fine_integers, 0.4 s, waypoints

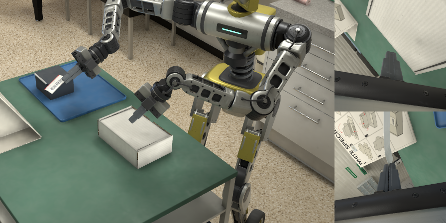R 481 -463 182, 85 -32 -42, -29 38 -88, 0. L 509 -161 140, 34 -54 -77, 0 82 -57, 0. Base. Camera 1666 573 1093, -74 -39 -56, -49 87 4
48120,-46328,18208,-9990,19298,-10337,1,50859,-16088,14020,-1434,26738,-8416,0,0,0,0

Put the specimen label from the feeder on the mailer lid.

47256,-38071,18348,-12886,15706,-7019,0,50863,-16089,14016,-1437,26733,-8411,0,-1,-6,-4
